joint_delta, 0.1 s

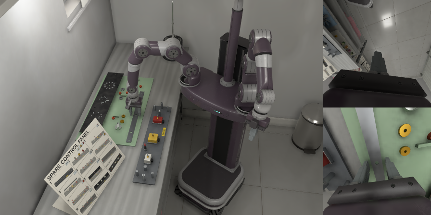R joints 46 38 34 98 1 11 102, 297 -434 847, 0 1 -100, 51 -86 -1, 46. L joints 38 -13 13 129 12 42 -47, 288 330 1143, 22 0 -98, 0 100 0, 0. Torso joints 766. Base. Camera 1307 664 2309, -55 -47 -69, -63 78 -3

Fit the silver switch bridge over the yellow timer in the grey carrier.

R500506502496500496500500 B500500500
